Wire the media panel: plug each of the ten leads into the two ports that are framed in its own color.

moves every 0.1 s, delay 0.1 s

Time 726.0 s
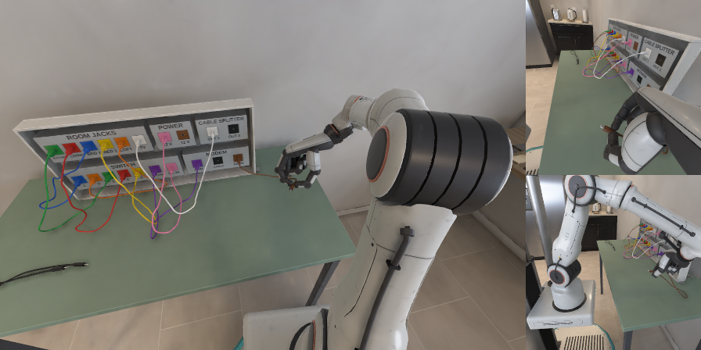C544 R523629369483589457412506547000t525555654i526580656m509564589r485561579l469560572e542536289

R491488503500517499500
R489488504501516498500
R489489504501516498500
R488489504500517498500
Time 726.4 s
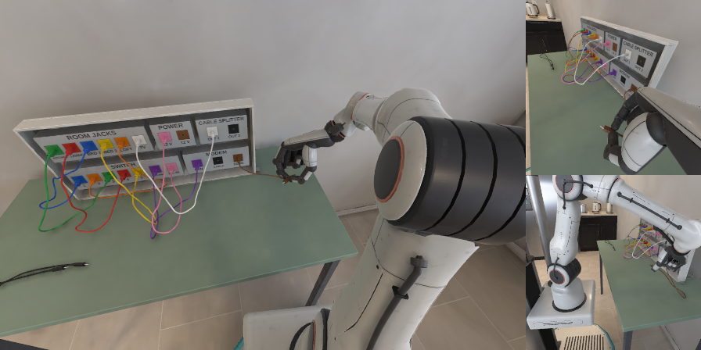C544 R518624371475589462426508567000t525555654i526580656m509564589r485561579l469560572e540534279

R489489504500517499500
R488488504501516499500
R488488504501516498500
R488489504500517498500
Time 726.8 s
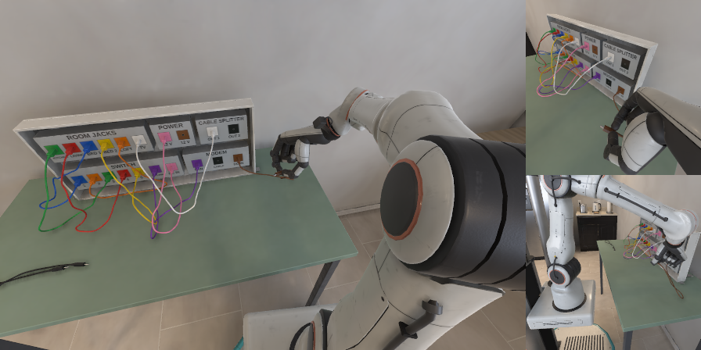C544 R512619374468590469446509584000t525555654i526580656m509564589r485561579l469560572e537532269

R488489504500517499500
R489489504500516499500
R488488504500517498500
R488489504499517498500
